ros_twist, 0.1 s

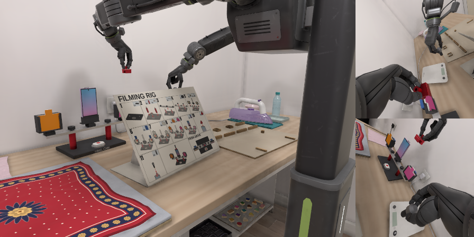R 564 -100 245, 0 0 -100, 85 53 0, 18, tips 13 22 105, 20 52 106, 5 54 105, -8 35 50, -18 34 45. L 663 105 352, 0 0 -100, -30 95 0, 9, tips 12 -29 105, 20 -50 105, 5 -51 105, -8 -36 48, -18 -35 44. Base. Camera -249 685 356, 69 -69 -22, -70 -71 1

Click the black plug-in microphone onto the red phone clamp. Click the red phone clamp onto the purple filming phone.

right_twist: {linear: {x: 0.001, y: 0.006, z: 0.000}, angular: {x: 0.00, y: 0.00, z: 0.00}}
right_gripper: {position: 0.003}
right_thumb: {thumb_x: 0.000, thumb_y: 0.000, thumb_z: 0.000}
right_index: {index_x: 0.000, index_y: 0.000, index_z: 0.000}
right_middle: {middle_x: 0.000, middle_y: 0.000, middle_z: 0.000}
right_ring: {ring_x: 0.000, ring_y: 0.000, ring_z: 0.000}
right_little: {little_x: 0.000, little_y: 0.000, little_z: 0.000}
left_twist: {linear: {x: 0.001, y: 0.006, z: -0.001}, angular: {x: 0.00, y: 0.00, z: 0.00}}
left_gripper: {position: 0.000}
left_thumb: {thumb_x: 0.000, thumb_y: 0.000, thumb_z: 0.000}
left_index: {index_x: 0.000, index_y: 0.000, index_z: 0.000}
left_middle: {middle_x: 0.000, middle_y: 0.000, middle_z: 0.000}
left_ring: {ring_x: 0.000, ring_y: 0.000, ring_z: 0.000}
left_little: {little_x: 0.000, little_y: 0.000, little_z: 0.000}
cmd_vel: {linear: {x: 0.146, y: 0.223}, angular: {z: 0.04}}
